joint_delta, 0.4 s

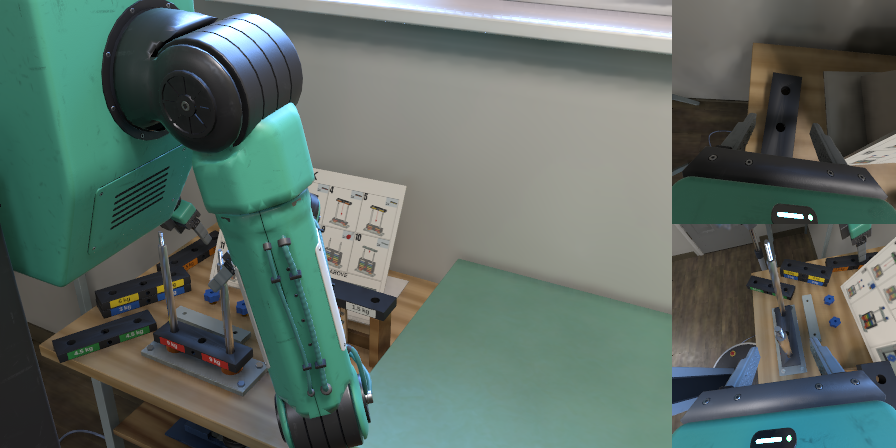R joints 2 12 -34 111 43 -78 129, 396 29 237, 2 65 -76, 100 -1 1, 74. L joints 27 23 -25 49 36 -40 -8, 706 382 68, 49 -6 -87, -13 -99 0, 80. Torso joints 913. Base. Camera -443 -647 920, 77 42 -48, 48 -88 -1

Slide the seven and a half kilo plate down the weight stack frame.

R500500500499501500500500 L501496500488499509499500 B500500500
